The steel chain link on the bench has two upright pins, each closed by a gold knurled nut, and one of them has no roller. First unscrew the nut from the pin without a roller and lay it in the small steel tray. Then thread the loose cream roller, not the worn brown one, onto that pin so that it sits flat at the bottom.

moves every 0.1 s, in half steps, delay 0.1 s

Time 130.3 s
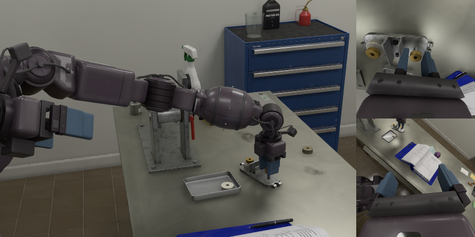C523 R455576416565548559576461448094e366600345 L563689574500600500545500411030e479622576

hold
L500500500500500500486
hold
hold
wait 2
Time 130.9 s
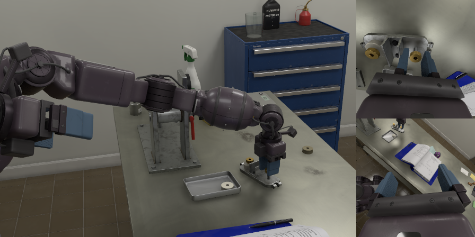C523 R455576416565548559576461448094e366600345 L563689574500600500545500411025e479622576

hold
L500500500500494500500
L500500500500454500500
L500500500500412500500
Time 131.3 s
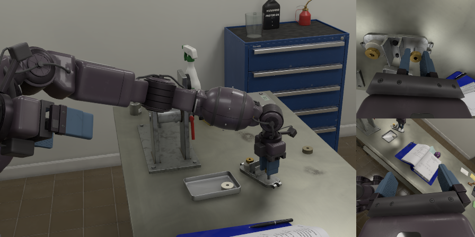C523 R455576416565548559576461448094e366600345 L563689574500600500557500418025e479622576

L500500500500392500500
L500500500500390500500e498510496
L500500500500388500500
L499500502500388500500
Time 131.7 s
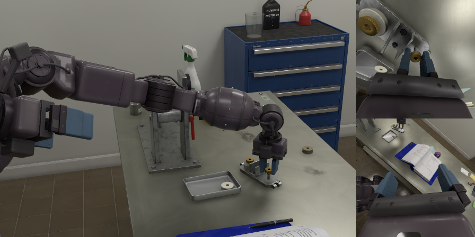C523 R455576416565548559576461448094e366600345 L563689574500600500597500474025e479623575

L499500502500388500500
L499500502500388500500
L499500502500388500500
L499500502499390502500e498510493
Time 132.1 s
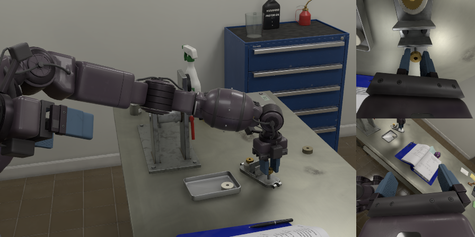C523 R455576416565548559576461448094e366600345 L564689574500600500584500554025e479624575

L499498502499390502500
L499498502502388501500
L499498502502388501500
L499498502500388500500
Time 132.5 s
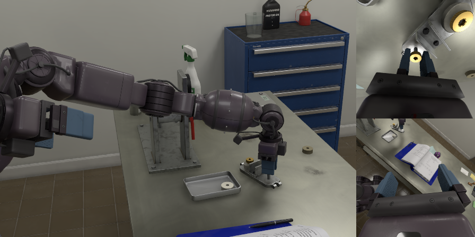C523 R455576416565548559576461448094e366600345 L564689574500600500518500598025e478625574

L499498502500388500500
L500498500502388501500e499510492
L500498500500388500500
L500498500500388500500
